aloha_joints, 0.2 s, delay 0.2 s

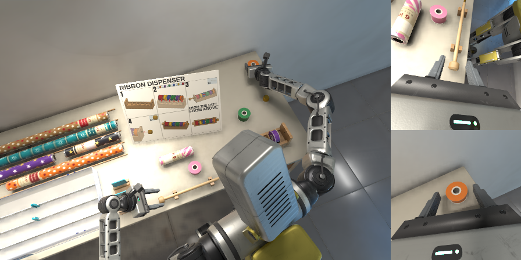R joints 91 50 -123 61 -145 29 90, 671 -505 45, 76 -38 -53, -44 -90 0, 78. L joints 13 66 -14 112 113 -86 106, 332 233 65, -15 -72 -68, -98 20 0, 50. Torso joints 337. Base. Camera 33 197 1145, 40 -21 -90, -53 -85 -4
[0.229, 1.146, -0.251, 1.954, 1.975, -1.492, 1.857, 0.45, 1.592, 0.870, -2.153, 1.072, -2.538, 0.508, 1.566, 0.71, 0.337, 0.000, 0.000, 0.000]

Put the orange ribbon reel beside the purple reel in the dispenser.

[0.230, 1.146, -0.251, 1.955, 1.974, -1.492, 1.858, 0.45, 1.500, 0.789, -2.136, 0.896, -2.507, 0.418, 1.561, 0.71, 0.337, 0.000, 0.000, 0.000]
